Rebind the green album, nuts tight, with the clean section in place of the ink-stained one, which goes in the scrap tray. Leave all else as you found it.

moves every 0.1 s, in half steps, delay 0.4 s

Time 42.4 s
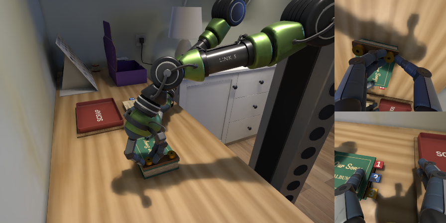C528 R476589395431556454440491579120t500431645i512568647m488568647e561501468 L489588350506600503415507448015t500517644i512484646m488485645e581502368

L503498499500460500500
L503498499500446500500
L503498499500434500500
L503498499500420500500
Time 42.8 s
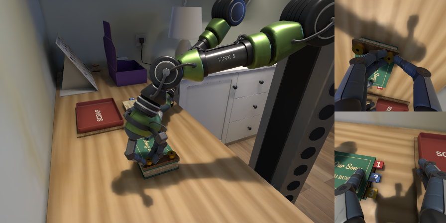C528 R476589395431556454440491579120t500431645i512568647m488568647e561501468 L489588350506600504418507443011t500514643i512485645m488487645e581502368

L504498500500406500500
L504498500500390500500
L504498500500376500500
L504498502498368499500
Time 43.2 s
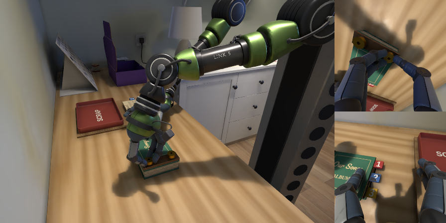C528 R476589395431556454440491579120t500431645i512568647m488568647e561501468 L489588350504600505436507423011t500514643i512485645m488487645e579501368

L505498503499364497500
L505498503499362497500
L505498504501362498500
L505498504501362498500
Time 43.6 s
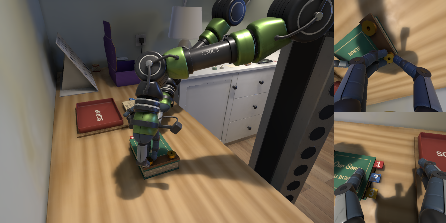C528 R476589395431556454440491579120t500431645i512568647m488568647e561501468 L490588350500600508488507401011t500514643i512486645m488487645e572499368

L502498505501364498500
L502498505501364498500
L502498505501362498500
L499498506503362499500
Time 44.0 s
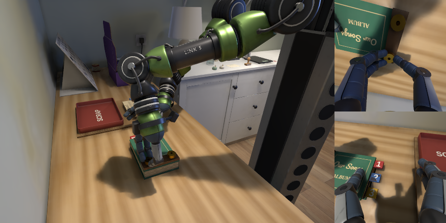C528 R476589395431556454440491579119t500431646i512568647m488568647e561501468 L490588350495600505560507421011t500514643i512486645m488487645e561495367

L499498506503362499500m500519491
L497498505503364499500
L497498505502364501500
L496498505502362501500
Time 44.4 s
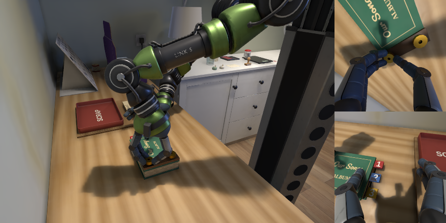C528 R476589395431556454440491579120t500431646i512568647m488568647e561501468 L491588350493600500599507485011t500514643i512486645m488487645e553492364

L496498505502362501500
L496498503502362501500
L495498502502364501500
L496498500502364501500
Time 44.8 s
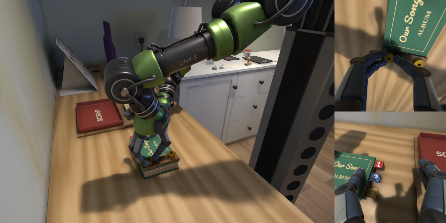C528 R476589395431556454440491579120t500431646i512568647m488568647e561501468 L490588351495600495581507558011t500514643i512486645m488486645e554492360

L496498500502364501500
L496498498501364503500
L496498498501364503500t500477489
L497498496499364502500
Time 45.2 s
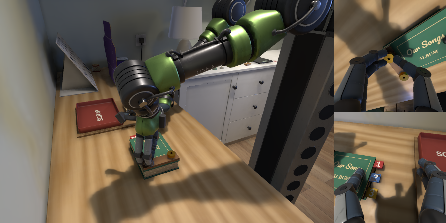C528 R476589395431556454440491579120t500431646i512568647m488568647e561501468 L490588351499600492518508598011t500514643i512486645m488486645e563496360

L497498496499366502500
L499498497501386503500
L498498499501412503500
Rt500502501 L500498500501448503500
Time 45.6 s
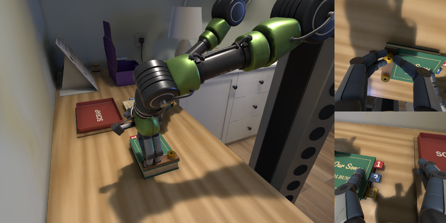C528 R476589395431556454440491579120t500431645i512568647m488568647e561501468 L489588351504600494444508583011t500514643i512486645m488486645e574500363

L500498500499474502500
hold
hold
hold
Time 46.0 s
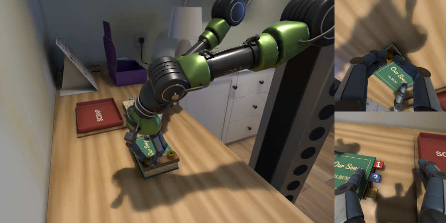C528 R476589396431556454440491579120t500430645i512568647m488568647e561501468 L489587351507600498405507530011t500514643i512486645m488486645e581501366

hold
L500496500500506500500t500488495i500510496m500510496
L500494500500518500500t500501500i500501500m500501500
L502494501501554498500t500501500i500499500m500499500
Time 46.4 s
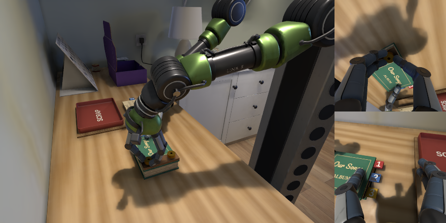C528 R476589395431556454440491579120t500431646i512568647m488568647e561501468 L489587351506600498402507519011t500514643i512486645m488486645e582502366

L504494502501592498500t500502500i500498500m500498500
L503494504500622500500t500502500i500497500m500496500
L503496504502636501500t500502500i500497500
Rt500502500 L503498504502644501500t500502499
L503500504502646501500t500501500i500498500m500498500
